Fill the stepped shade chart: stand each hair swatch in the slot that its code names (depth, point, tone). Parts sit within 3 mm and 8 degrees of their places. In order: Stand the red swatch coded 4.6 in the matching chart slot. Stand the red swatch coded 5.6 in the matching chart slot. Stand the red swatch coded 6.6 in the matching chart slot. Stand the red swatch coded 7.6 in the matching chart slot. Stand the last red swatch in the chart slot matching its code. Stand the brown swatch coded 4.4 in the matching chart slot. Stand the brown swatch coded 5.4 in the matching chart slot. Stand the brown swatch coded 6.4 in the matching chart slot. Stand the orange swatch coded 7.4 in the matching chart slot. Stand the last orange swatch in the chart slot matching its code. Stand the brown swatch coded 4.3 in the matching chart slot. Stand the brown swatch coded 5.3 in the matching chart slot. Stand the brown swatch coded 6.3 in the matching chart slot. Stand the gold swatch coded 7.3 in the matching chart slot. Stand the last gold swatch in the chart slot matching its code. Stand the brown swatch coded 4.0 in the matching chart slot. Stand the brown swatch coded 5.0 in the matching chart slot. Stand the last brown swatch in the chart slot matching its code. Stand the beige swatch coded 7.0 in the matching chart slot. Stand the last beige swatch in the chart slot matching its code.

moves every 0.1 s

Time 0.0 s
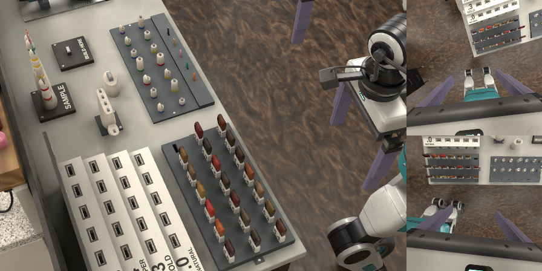C554 R549708480500600500474500596128e604666523 L569701387500600500473500596128e619654336

hold
R500498500 L500498500
R500492500e500492500 L500492500e500492500
R500484500e500483500 L500484500e500483500
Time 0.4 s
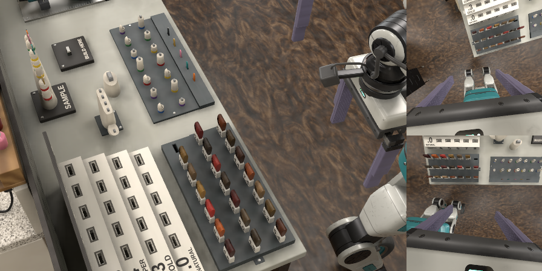C554 R548705480501600500474500596128e604665523 L569698387500600500473500596128e619653336

R500478500e500478500 L500478500e500479500
R500474500e500477498 L500474500e500479502
R500476500e500479499 L500476500e500480501
R500479500e500480500 L500479500e500480500
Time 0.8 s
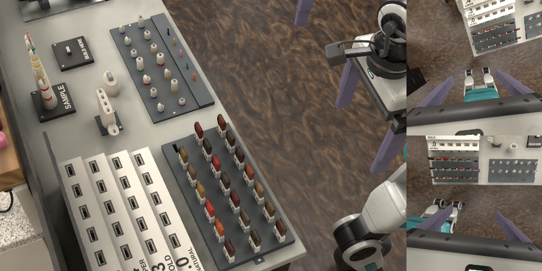C554 R549694480500600500474500596128e604655523 L569687387500600500473500596128e619643336

R500481500e500480500 L500481500e500480500
R500481500e500480500 L500481500e500480500
R500481500e500480500 L500481500e500480500
R500481500e500480500 L500481500e500480500
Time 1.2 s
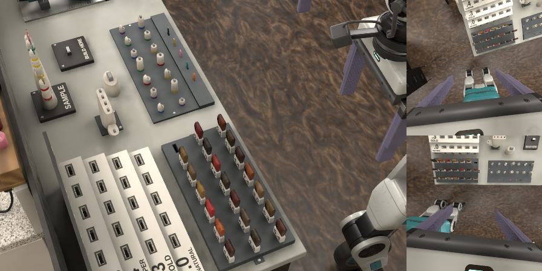C554 R548686480500600500474500596128e604646523 L569679387500600500473500596128e619634336

R500483500e500482501 L500483500e500480499
R500489500e500485503 L500489500e500483497
R500496500
hold
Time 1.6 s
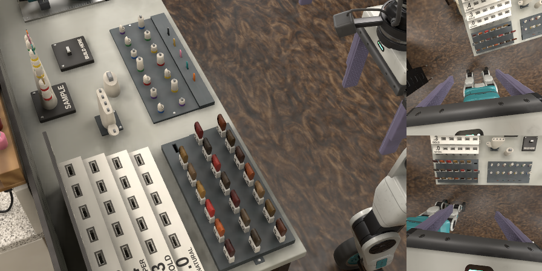C554 R549682480500600500474500596128e604640523 L569675387500600500473500596128e619627336

hold
hold
hold
B500500502
B501500512
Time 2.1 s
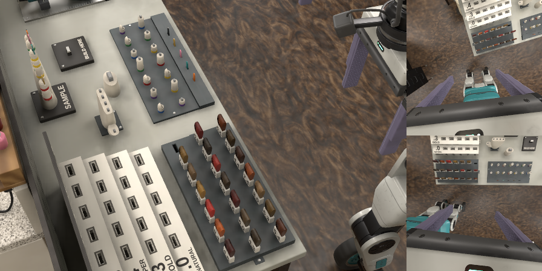C554 R548682479500600500473500596128e604640523 L569675387500600500473500596128e620628336

B503500529
R499500498 B505500545
L500500498 B506500556
B507501562
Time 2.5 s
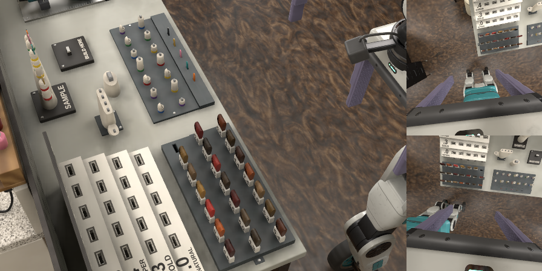C554 R539682464500600500462500592128e588640515 L571675376500600500461500592128e628628331

B507501562
B506500556
B505500544
B503500529
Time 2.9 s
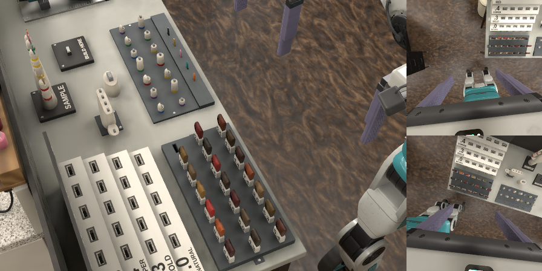C554 R530682442501600500446500584128e570640500 L577675360500600500446500584128e641628326

B501500512
R501500502 L500500501
hold
hold
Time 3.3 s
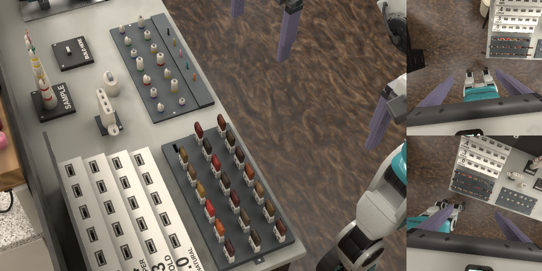C554 R529682440500600500445500583128e568640499 L578675359500600500444500583128e642628325

hold
hold
hold
hold
hold
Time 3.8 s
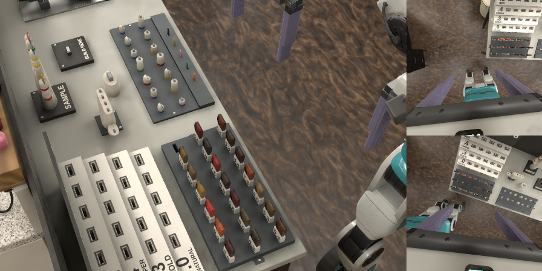C554 R529682440500600500445500583128e568640499 L578675359500600500444500583128e642628325

R501501498499501499500
R502503495497502498500
R503505492495504497500
R505507488494506496500
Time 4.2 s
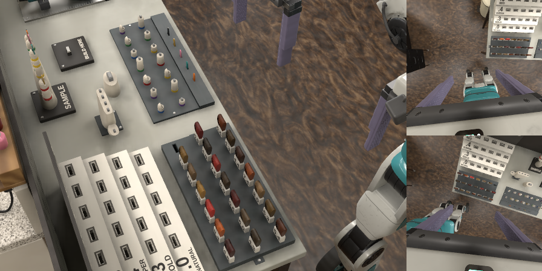C554 R530683437504600495449507586128e567641499 L578675359500600500444500583128e642628325

R506509484492508495500
R508509481490510493500
R510508478489511491500
R512508474488513488500
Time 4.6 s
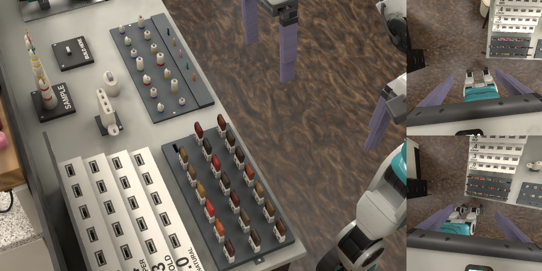C554 R534687428513597478465525590128e566645502 L578675359500600500444500583128e642628325

R514506471486516486500
R515503469485518483500e498512509
R517499467485520479500
R517495465485522476500
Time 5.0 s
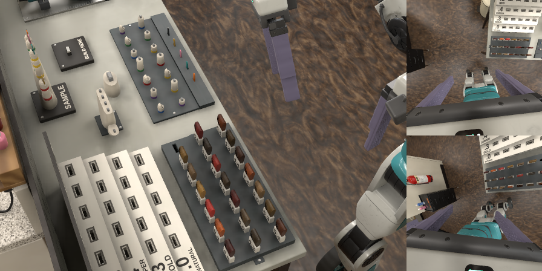C554 R542688414529583452503550587128e564650505 L578675359500600500444500583128e642628325

R515491465486523472500
R513485466486524468500
R509479467487525463500
R504475469488525458500
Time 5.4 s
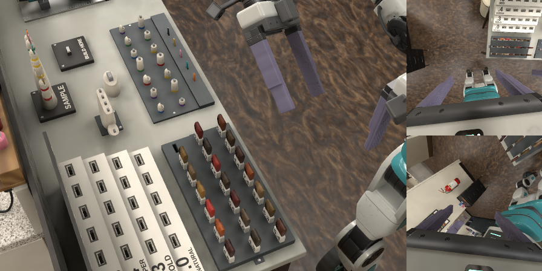C554 R546680398541551424560548564128e562658509 L578675359500600500444500583128e642628325

R498472472489525454500
R491471476491524449500
R482471481492523445500
R473475486492521441500
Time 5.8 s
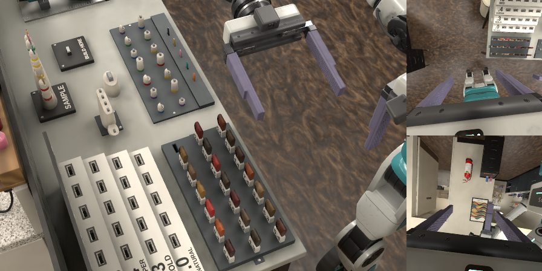C554 R541668388532508406594487531128e561668513 L578675359500600500444500583128e642628325

R466481491492518437500e499534510
R460491496493516434500
R455502500494513431500
R454514502493511429500
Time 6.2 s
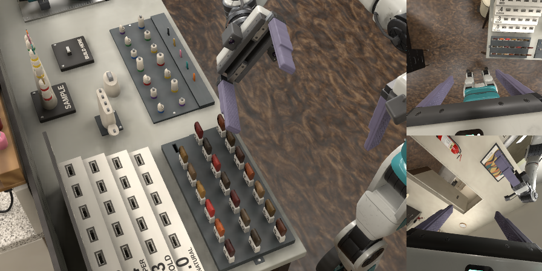C554 R522666387501479402542411519128e561682516 L578675359500600500444500583128e642628325

R456530503493509428500
R462544504492507426500
R471556503492506425500
R483567501493506426500
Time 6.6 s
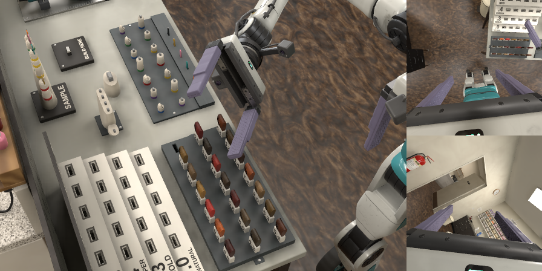C554 R507687388468487406439427531128e563695518 L578675359500600500444500583128e642628325

R496577500495506427500
R509581500498506432500e509531500
R517577501503507443500e508526499
R517567504508508458500e506525496
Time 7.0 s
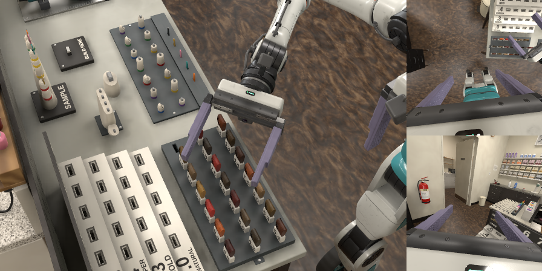C554 R512722389461522411409506541128e567710518 L578675359500600500444500583128e642628325

R512556508512508472500e504523494
R505547513515509483500e502520493
R500541518516509488500e502520492
R498536520515509491500e502520491
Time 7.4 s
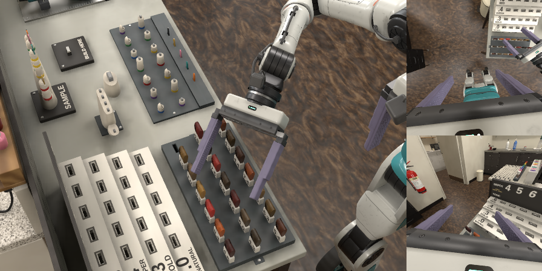C554 R514742395459550424419519556128e569721515 L578675359500600500444500583128e642628325

R498532521515510492500e501519490
R499529522514511493500e500518489
R499524522513511493500e500517489
R500521522512510494500e499516488
